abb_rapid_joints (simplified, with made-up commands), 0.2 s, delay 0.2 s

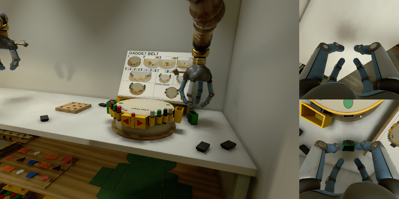R joints 72 55 -85 68 55 -81 19, 642 -628 109, 0 0 -100, 93 -36 0, 60, tips 0 -40 179, 40 0 179, 0 40 179, -40 0 178. L joints 12 27 20 90 -10 -115 56, 641 517 216, 0 0 -100, 0 -100 0, 50, tips 0 35 179, 34 0 178, 0 -35 179, -35 0 179. Torso joints 613. Base. Camera -139 -578 303, 95 21 -25, 23 -97 4
T_ROB_R: MoveAbsJ [71.6,54.5,-85.4,67.7,55.4,-80.7,18.7], v10, fine, tool0;
T_ROB_R: g_MoveTo 60.1;
T_ROB_R: Set_thumb [0.0,-40.0,179.0];
T_ROB_R: Set_index [40.0,-0.4,178.6];
T_ROB_R: Set_middle [0.1,39.8,178.8];
T_ROB_R: Set_ring [-40.0,0.0,178.4];
T_ROB_L: MoveAbsJ [12.2,27.0,19.9,90.3,-9.7,-115.5,55.7], v10, fine, tool0;
T_ROB_L: g_MoveTo 49.6;
T_ROB_L: Set_thumb [0.0,34.6,178.9];
T_ROB_L: Set_index [34.4,0.0,178.3];
T_ROB_L: Set_middle [0.0,-34.6,178.7];
T_ROB_L: Set_ring [-34.8,0.0,178.7];
Set_torso [613.2];
Set_base [0.0,0.0,0.0];

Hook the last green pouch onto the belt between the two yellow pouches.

T_ROB_R: MoveAbsJ [71.4,54.4,-85.4,67.2,55.3,-80.4,18.5], v20, fine, tool0;
T_ROB_R: g_MoveTo 59.9;
T_ROB_R: Set_thumb [0.0,-39.5,178.8];
T_ROB_R: Set_index [39.7,-0.3,178.2];
T_ROB_R: Set_middle [0.1,39.9,178.4];
T_ROB_R: Set_ring [-40.4,-0.1,178.5];
T_ROB_L: g_MoveTo 49.9;
T_ROB_L: Set_index [34.7,0.0,178.5];
T_ROB_L: Set_middle [0.0,-34.9,178.4];
T_ROB_L: Set_ring [-35.1,0.0,178.5];
Set_base [0.0,-0.1,0.0];
